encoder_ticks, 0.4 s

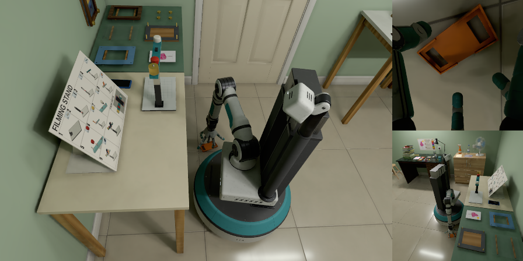R joints 67 64 106 0 10 -8, 233 -409 79, 0 0 -100, 51 -86 0, 106, tips 0 -61 147, 111 -36 131, 36 49 147, -36 49 147, -106 -34 135. Torso joints 139. Base. Camera 281 753 1647, 3 -62 -78, -99 -11 5
2812,2782,3250,2045,2158,1960,106,0,-61,147,111,-36,131,36,49,147,-36,49,147,-106,-34,135,139,0,0,2048

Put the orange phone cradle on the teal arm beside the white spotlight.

2811,2839,3207,2044,2143,1961,97,0,-56,147,113,-37,129,33,45,147,-33,45,147,-113,-36,129,139,0,0,2048
